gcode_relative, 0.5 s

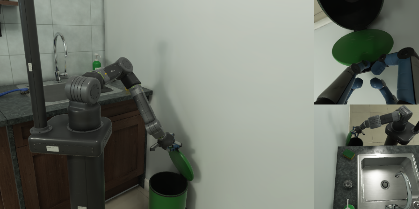R 306 -431 587, 44 -48 -75, 79 -19 58, 5, tips 0 2 146, 23 0 108, 0 23 108, -23 0 108. Camera -989 -356 1320, 94 3 -33, 5 -100 5

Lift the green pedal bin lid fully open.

G91 G1 X25.1 Y-41.1 Z13.7 A-3.2 B1.7 C6.0 S5.5
M100 (thumb) 0.0 -1.0 0.3
